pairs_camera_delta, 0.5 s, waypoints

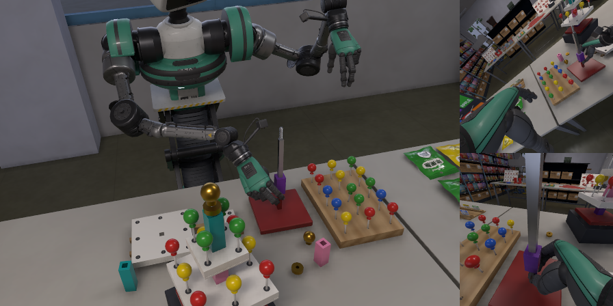R 135 120 1034, 59 62 51, 16 54 -83, 6, tips 18 36 122, 24 58 125, 6 57 123, -10 43 56, -22 41 51. L 338 -242 1145, 6 83 56, -23 -54 81, 96, tips 15 9 124, 23 -103 125, 6 -103 125, -10 -40 66, -22 -39 59. Base. Camera 754, -6 -83 -56

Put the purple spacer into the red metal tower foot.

R: position x=+1 y=+4 z=+3 rotation rx=+0.4 ry=-0.6 rz=+0.0 grip=+1 thumb thumb_x=+0 thumb_y=-1 thumb_z=+0 index index_x=+0 index_y=+1 index_z=+0 middle middle_x=+0 middle_y=+1 middle_z=+0 ring ring_x=+0 ring_y=-1 ring_z=+0 little little_x=+1 little_y=+0 little_z=+1 | L: position x=+1 y=+1 z=+0 thumb thumb_x=+0 thumb_y=+0 thumb_z=+0 index index_x=+0 index_y=+0 index_z=+0 middle middle_x=+0 middle_y=+0 middle_z=+0 ring ring_x=+0 ring_y=+0 ring_z=+0 little little_x=+1 little_y=+0 little_z=+0 | base forward=+0 left=+0 turn_left=+0.0
